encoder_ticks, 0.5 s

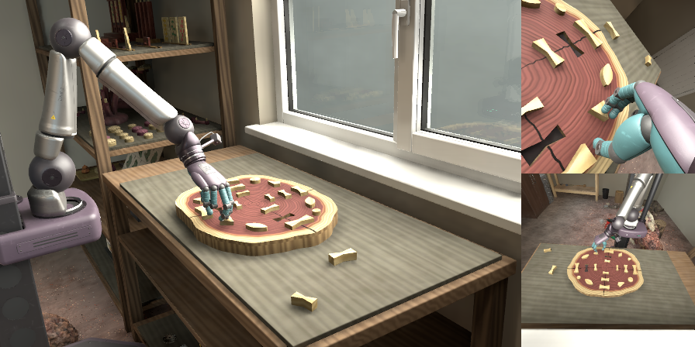R joints 10 17 -21 119 -50 28 85, 399 -275 75, -6 -2 -100, 29 -96 1, 39, tips 15 20 124, 24 74 125, 6 74 126, -10 40 66, -21 39 60. Torso joints 517. Base. Camera -97 -1412 582, 46 83 -31, 86 -50 -6
2165,2243,1811,3399,1477,2372,3013,39,15,20,124,24,74,125,6,74,126,-10,40,66,-21,39,60,517,0,0,2048

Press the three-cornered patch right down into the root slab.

2157,2275,1798,3406,1455,2342,3049,39,15,19,124,24,74,126,6,73,126,-10,40,65,-21,39,60,516,0,0,2048
